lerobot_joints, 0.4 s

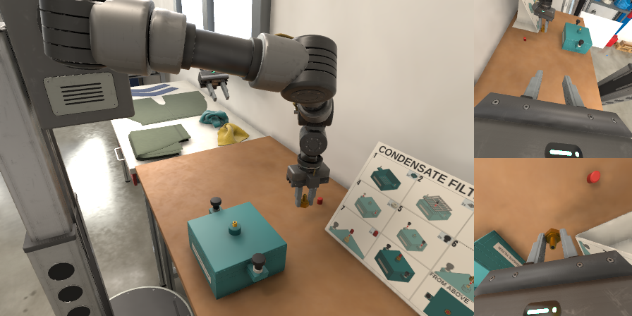R joints 80 19 -124 71 -52 3 -112, 565 -227 899, -1 1 -100, 98 -21 -1, 29. L joints 80 60 -104 100 -29 36 48, 488 240 1100, -2 -85 -53, -100 1 1, 40. Torso joints 918. Base. Camera 81 -813 1454, 36 80 -48, 91 -41 0
{"right_j1.pos": 80.4, "right_j2.pos": 18.7, "right_j3.pos": -123.7, "right_j4.pos": 70.8, "right_j5.pos": -52.2, "right_j6.pos": 3.0, "right_j7.pos": -112.0, "right_grip.pos": 26, "left_j1.pos": 79.7, "left_j2.pos": 60.4, "left_j3.pos": -103.6, "left_j4.pos": 100.0, "left_j5.pos": -29.2, "left_j6.pos": 35.8, "left_j7.pos": 48.2, "left_grip.pos": 36, "t1.pos": 918.5, "forward.pos": 0.0, "left.pos": 0.0, "turn_left.pos": 0.0}

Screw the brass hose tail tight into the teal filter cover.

{"right_j1.pos": 81.7, "right_j2.pos": 21.0, "right_j3.pos": -123.1, "right_j4.pos": 76.4, "right_j5.pos": -53.0, "right_j6.pos": 0.8, "right_j7.pos": -109.9, "right_grip.pos": 0, "left_j1.pos": 79.7, "left_j2.pos": 60.5, "left_j3.pos": -103.6, "left_j4.pos": 100.1, "left_j5.pos": -29.2, "left_j6.pos": 35.7, "left_j7.pos": 48.3, "left_grip.pos": 36, "t1.pos": 918.5, "forward.pos": 0.0, "left.pos": 0.0, "turn_left.pos": 0.0}
